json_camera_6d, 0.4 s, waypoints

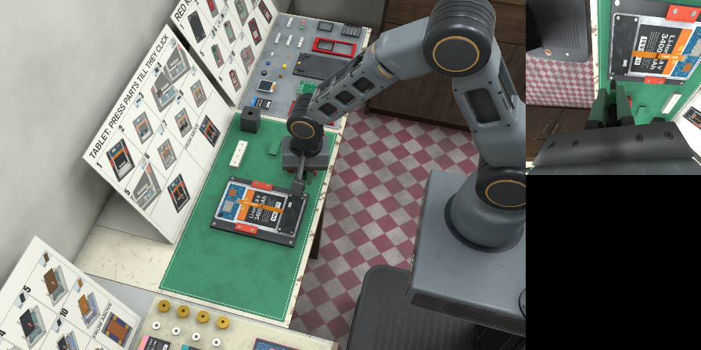R 89 0 1263, 1 60 80, -100 0 2, 13. Base. Camera 1121, -1 -60 -80
{"arm": {"position": [0.089, 0.000, 1.263], "rotation": [-0.014, 0.799, -0.601, -1.000, -0.003, 0.020], "gripper": 0.013}, "base": [0.000, 0.000, 0.000]}

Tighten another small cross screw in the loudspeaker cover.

{"arm": {"position": [0.090, 0.003, 1.267], "rotation": [-0.517, 0.686, -0.512, -0.856, -0.403, 0.324], "gripper": 0.007}, "base": [0.000, 0.000, 0.000]}
